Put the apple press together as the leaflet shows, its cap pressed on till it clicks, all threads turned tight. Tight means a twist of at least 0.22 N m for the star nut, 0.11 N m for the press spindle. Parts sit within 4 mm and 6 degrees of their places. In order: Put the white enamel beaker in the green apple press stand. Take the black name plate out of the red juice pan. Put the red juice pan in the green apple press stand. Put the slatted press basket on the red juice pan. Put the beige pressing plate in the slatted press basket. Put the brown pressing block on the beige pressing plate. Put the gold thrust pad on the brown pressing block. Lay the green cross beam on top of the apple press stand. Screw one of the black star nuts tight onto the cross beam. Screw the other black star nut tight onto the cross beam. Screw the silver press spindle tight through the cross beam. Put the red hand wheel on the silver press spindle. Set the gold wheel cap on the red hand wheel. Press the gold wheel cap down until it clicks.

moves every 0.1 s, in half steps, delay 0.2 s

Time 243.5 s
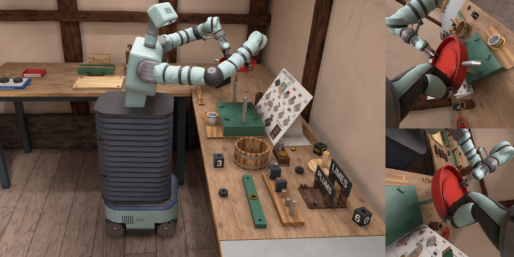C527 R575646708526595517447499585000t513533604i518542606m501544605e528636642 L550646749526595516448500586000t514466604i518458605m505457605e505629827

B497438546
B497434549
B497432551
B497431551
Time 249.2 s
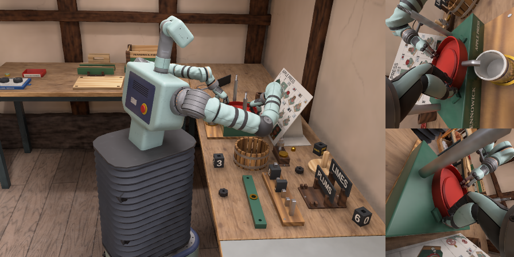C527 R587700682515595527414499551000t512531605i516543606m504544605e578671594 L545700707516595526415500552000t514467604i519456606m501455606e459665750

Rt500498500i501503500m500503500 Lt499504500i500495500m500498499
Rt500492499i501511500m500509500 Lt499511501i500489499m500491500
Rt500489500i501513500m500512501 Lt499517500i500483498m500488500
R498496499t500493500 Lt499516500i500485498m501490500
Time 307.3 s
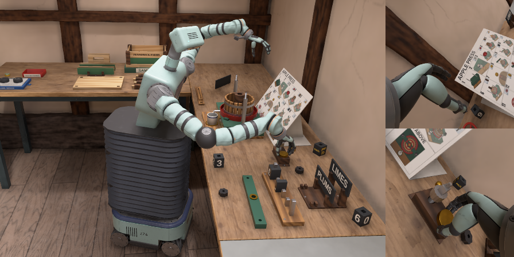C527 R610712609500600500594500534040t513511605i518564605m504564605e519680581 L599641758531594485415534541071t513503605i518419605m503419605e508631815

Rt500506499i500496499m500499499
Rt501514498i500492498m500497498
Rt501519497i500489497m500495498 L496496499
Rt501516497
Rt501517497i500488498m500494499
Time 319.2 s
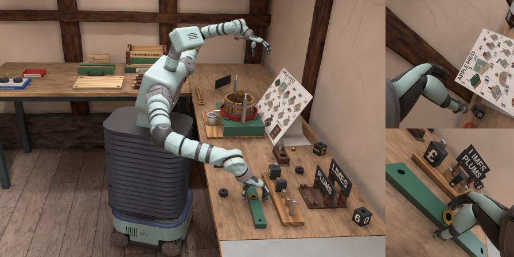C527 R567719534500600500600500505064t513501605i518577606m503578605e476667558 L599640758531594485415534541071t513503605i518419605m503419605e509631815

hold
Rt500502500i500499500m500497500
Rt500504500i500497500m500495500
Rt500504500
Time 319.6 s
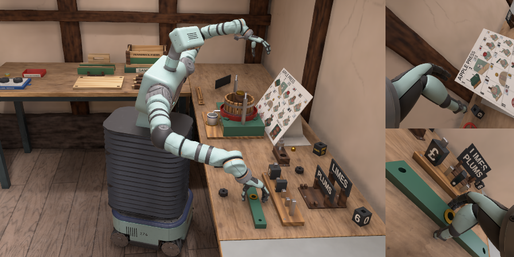C527 R566720534500600500600500504064t513501605i518577606m503578605e476667558 L599640758531594485415534541071t513503605i518419605m503419605e509631815

Rt500504500i500497500m500495500
Rt500504500i500497500m500495500
Rt500504500i500497500m500495500
Rt500504500i500496500m500495500
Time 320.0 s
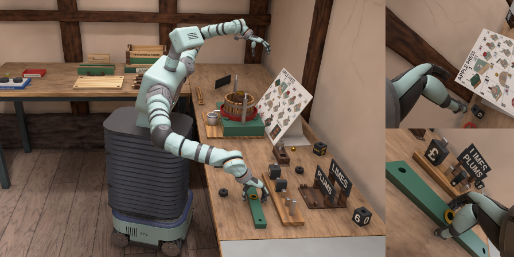C527 R566720534500600500600500504055t513506605i518574606m503572605e476667558 L599641758531594485415534541071t513503605i518419605m503419605e509631815

Rt500504500m500495500
Rt500504500i500496500m500495500
Rt500504500i500496500m500495500
Rt500504500i500496500m500495500
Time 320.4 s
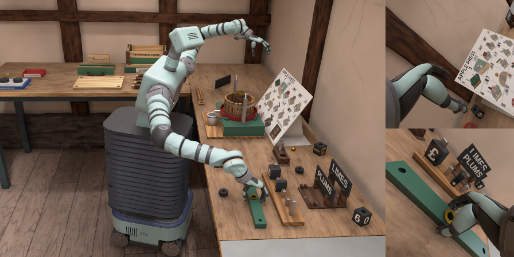C527 R566720534500600500600500504045t513510605i518570606m503565605e476667558 L599640758531594485415534541071t513503605i518419605m503419605e509631815

Rt500504500i500495500m500499500
Rt500499500i500495500
Ri500494500
Ri500494500
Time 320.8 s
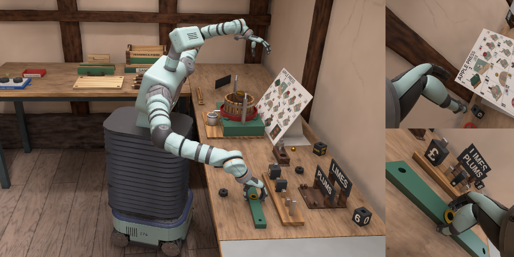C527 R566720534500600500600500505039t513513605i518565606m503563606e476667558 L599641758531594485415534541071t513503605i518419605m503419605e509631815

Rt500507499i500496499m500497499
R497496500t501518497i499490497m500494498
Rt502527493i499484495m500491497
Rt502527493i499482495m501490497
Rt502527492i499481494m501489497
hold
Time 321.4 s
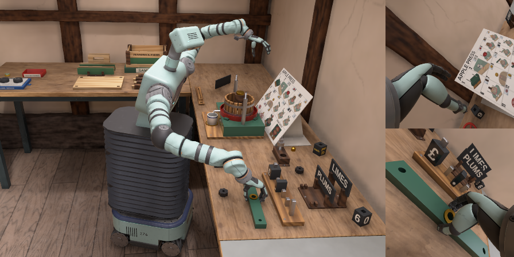C527 R566720534500600500600500505034t513515604i517561605m504562605e476667558 L599640758531594485415534541071t513503605i518419605m503419605e509631815

hold
R499474502i500481495
R499450502
R498420503
R496396505
R497386508
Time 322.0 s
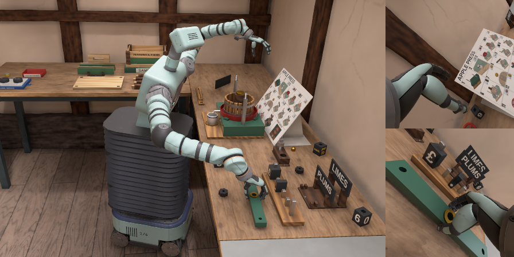C527 R567714534500600500600500504034t513514604i518561605m504562605e475663557 L599640758530594485415534541071t513503605i518419605m503419605e509631815

R497386510
R498388516
R497388520
R497392528
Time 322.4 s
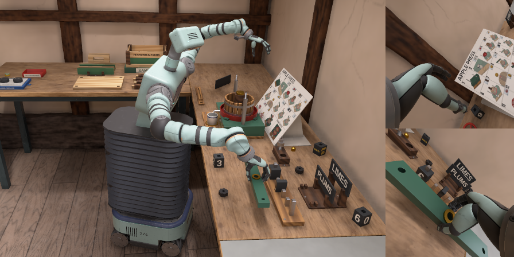C527 R566690535500600500600500504034t513514604i518561605m504561605e475654558 L599640758531594485415534541071t513503605i518419605m503419605e509631815

R498394533
R498396543
R498402556
R497412568
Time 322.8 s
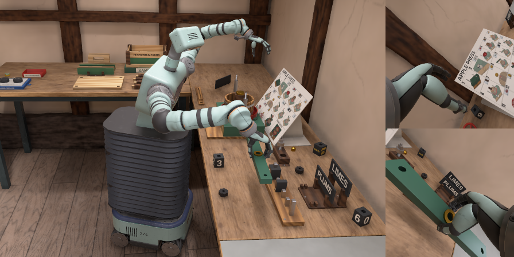C527 R567671540500600500600500504034t513514604i518561605m504561605e477649559 L599640758531594485415534541071t513503605i518419605m503419605e509631815

R497422578
R497438588
R498454596500498500500
R499470602
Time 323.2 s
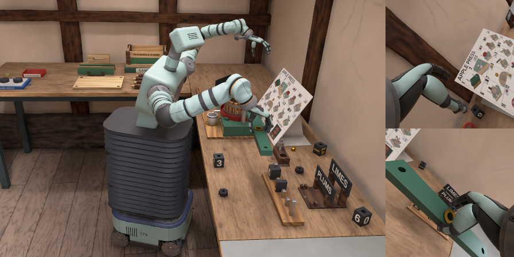C527 R567651556500600500600500504034t513514604i518561605m504561605e481643560 L599640758531594485415534541071t513503605i518419605m503419605e509631815

R499484606
R497492608
R499492606
R499494606
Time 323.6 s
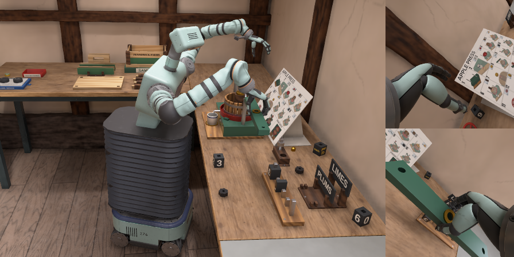C527 R567647576500600499600500505034t513514604i518561605m504561605e483642561 L599641758530594485415534541071t513503605i518419605m503419605e509631815

R497494608503498500500
R499494606
R499492606
R499492606500498500500
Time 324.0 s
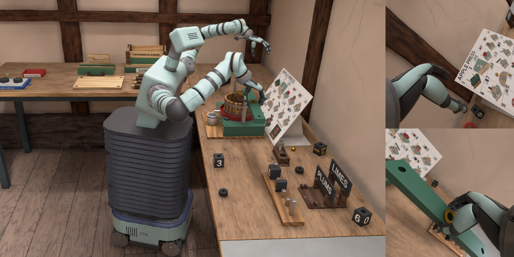C527 R567646602500600500600500505034t513514604i518561605m504561605e493640564 L599641758530594485415534541071t513503605i518419605m503419605e509631815

R497492605
R497492605
R497492605
R497492605503498500500
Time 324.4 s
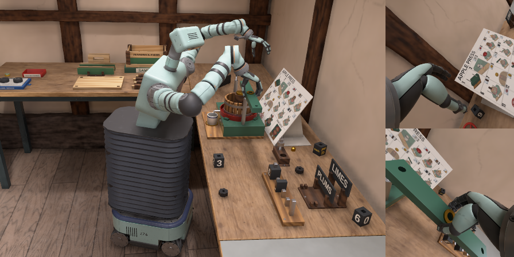C527 R567646625500600499600500506034t513514604i518561605m504561605e506635572 L599641758530594485415534541071t513503605i518419605m503419605e509631815

R497492605
R497492605
R498492603e558480573
R496494602
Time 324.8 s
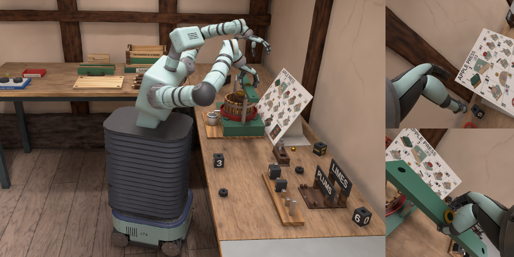C527 R567646649500600500600500507034t513514604i518561605m504561605e518628585 L599641758530594485415534541071t513503605i518419605m503419605e509631815

R496498602500498500500
R496500602
R496502602
R497510598
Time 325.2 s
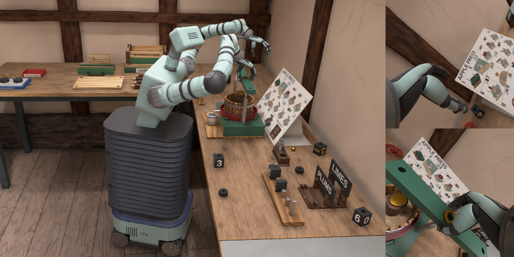C527 R567647672499600499600501507034t513514604i518561605m504561605e528623603 L599641758530594485415534541071t513503605i518419605m503419605e509631815

R498520586e531512575
R496526559e525524546
R497528530503498500500e516522522
R498516509
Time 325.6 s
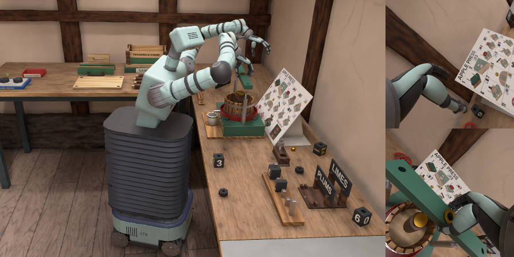C527 R567651693499600499600501507034t513514604i518561605m504561605e534623620 L599641759530594485415534541071t513503605i518419605m503419605e509631815

hold
R497492498501500498500
R496492499
hold
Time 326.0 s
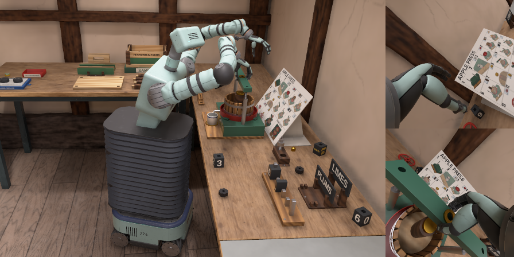C527 R567655696499600500600501508034t513514604i518561605m504561605e534624620 L599641758530594485415534541071t513503605i518419605m503419605e509631815

hold
hold
R496492495
R495492494
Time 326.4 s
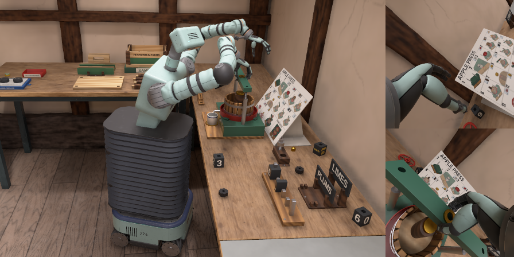C527 R567655696500600500600500508034t513514604i518561605m504561605e534624620 L599641759530594485415534541071t513503605i518419605m503419605e509631815

hold
hold
hold
R498494499497500500500
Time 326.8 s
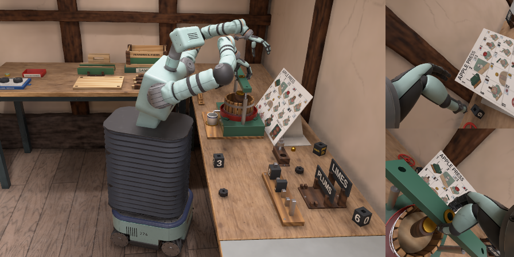C527 R567655695500600500600500508034t513514604i518561605m504561605e534624620 L599641758530594485415534541071t513503605i518419605m503419605e509631815

R498496499
R497496500497500500500
R496498499497500500500
hold
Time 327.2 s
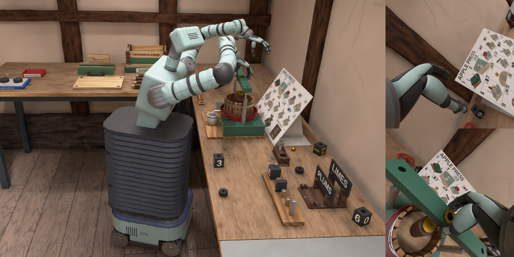C527 R567655695499600499600501508034t513514604i518561605m504561605e534624620 L599641758530594485415534541071t513503605i518419605m503419605e509631815

hold
hold
R497496498
R496502499503500500500
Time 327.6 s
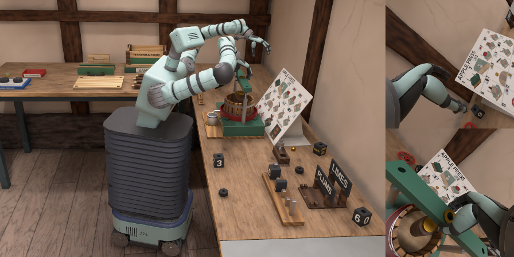C527 R567656695499600498600501508034t513514604i518561605m504561605e534624621 L599641758530594485415534541071t513503605i518419605m503419605e509631815

R496506499
R497508498
hold
hold
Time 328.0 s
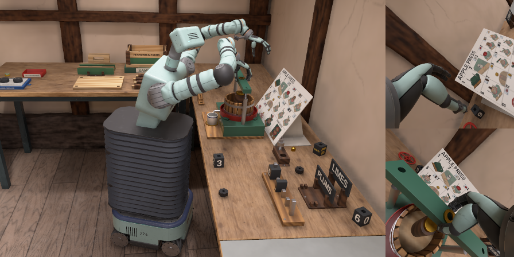C527 R567658695499600499600501508034t513514604i518561605m504561605e535625620 L599641758530594485415534541071t513503605i518419605m503419605e509631815

hold
hold
hold
R496494499
Ri500483495m499490497
